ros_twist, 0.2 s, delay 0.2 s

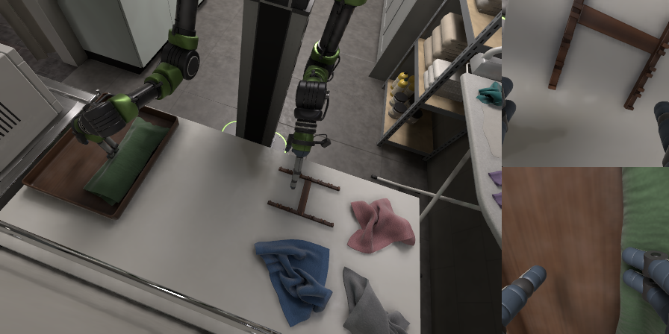R 580 -393 900, 0 -24 -97, 0 97 -24, 71, tips 0 -46 146, 12 42 146, -12 43 146. L 433 238 950, 15 3 -99, 95 26 15, 126, tips 0 75 145, 12 -74 147, -12 -74 146. Base. Camera 864 177 1628, -48 -8 -87, -32 94 9

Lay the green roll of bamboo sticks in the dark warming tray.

right_twist: {linear: {x: -0.003, y: 0.033, z: 0.035}, angular: {x: 0.00, y: 0.00, z: 0.00}}
right_gripper: {position: 0.076}
right_thumb: {thumb_x: 0.000, thumb_y: 0.000, thumb_z: 0.000}
right_index: {index_x: 0.000, index_y: 0.000, index_z: 0.000}
right_middle: {middle_x: 0.000, middle_y: 0.007, middle_z: -0.001}
left_twist: {linear: {x: 0.000, y: 0.000, z: 0.000}, angular: {x: 0.00, y: 0.00, z: 0.00}}
left_gripper: {position: 0.126}
left_thumb: {thumb_x: 0.000, thumb_y: 0.000, thumb_z: 0.000}
left_index: {index_x: 0.000, index_y: 0.000, index_z: 0.000}
left_middle: {middle_x: 0.000, middle_y: 0.000, middle_z: 0.000}
cmd_vel: {linear: {x: 0.000, y: 0.000}, angular: {z: 0.00}}
